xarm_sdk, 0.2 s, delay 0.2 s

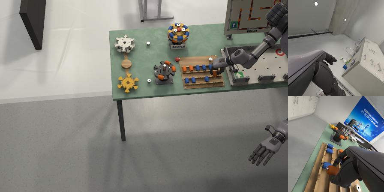R 171 -375 884, 5 -3 -100, 68 -73 6, 11, tips 14 28 124, 22 64 125, 5 44 65, -12 41 57, -27 39 53. L 484 216 1095, 72 25 -65, -69 13 -71, 96, tips 15 12 123, 26 -105 124, 5 -106 125, -16 -106 122, -40 -102 103. Base. Camera 1246 307 2556, -30 -41 -86, -82 57 1
right.set_servo_cartesian([171.4, -374.8, 884.4, 176.8, -1.0, 42.7])
right.set_gripper_position(96)
right.move_thumb(13.7, 28.0, 124.2)
right.move_index(22.0, 63.9, 125.3)
right.move_middle(5.0, 44.0, 64.6)
right.move_ring(-11.6, 41.2, 57.3)
right.move_little(-27.4, 38.8, 52.7)
left.set_servo_cartesian([484.0, 216.1, 1095.3, -132.3, 15.3, -84.2])
left.set_gripper_position(850)
left.move_thumb(15.0, 12.0, 123.1)
left.move_index(25.9, -105.4, 124.4)
left.move_middle(5.0, -106.2, 125.3)
left.move_ring(-16.1, -106.3, 121.7)
left.move_little(-39.7, -102.0, 103.2)
base.move(0.0, 0.0, 0.0)

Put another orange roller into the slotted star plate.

right.set_servo_cartesian([249.5, -419.0, 902.3, 170.3, -1.8, 26.7])
right.set_gripper_position(0)
right.move_thumb(15.8, 40.6, 121.2)
right.move_index(21.0, 51.2, 121.3)
right.move_middle(5.0, 44.5, 62.6)
right.move_ring(-11.6, 41.9, 55.9)
right.move_little(-27.5, 40.0, 50.8)
left.set_servo_cartesian([484.2, 216.3, 1095.5, -132.3, 15.3, -84.2])
base.move(0.2, 0.1, 0.0)
